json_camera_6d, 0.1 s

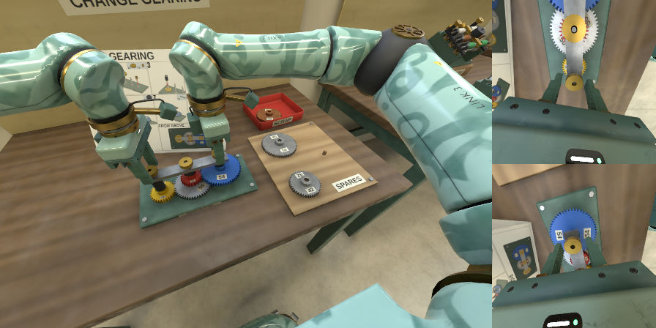R -71 -29 434, 1 66 75, 35 70 -62, 43. L -219 14 398, 1 66 75, 14 75 -65, 43. Base. Camera 413, 0 -66 -75
{"right": {"position": [-0.071, -0.029, 0.434], "rotation": [0.936, -0.269, 0.229, 0.353, 0.701, -0.619], "gripper": 0.043}, "left": {"position": [-0.219, 0.014, 0.398], "rotation": [0.990, -0.108, 0.087, 0.139, 0.746, -0.652], "gripper": 0.043}, "base": [0.000, 0.000, 0.000]}

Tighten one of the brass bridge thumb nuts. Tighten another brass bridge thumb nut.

{"right": {"position": [-0.071, -0.029, 0.434], "rotation": [0.620, -0.590, 0.517, 0.784, 0.459, -0.417], "gripper": 0.043}, "left": {"position": [-0.220, 0.014, 0.398], "rotation": [0.778, -0.477, 0.410, 0.629, 0.585, -0.512], "gripper": 0.043}, "base": [0.000, 0.000, 0.000]}
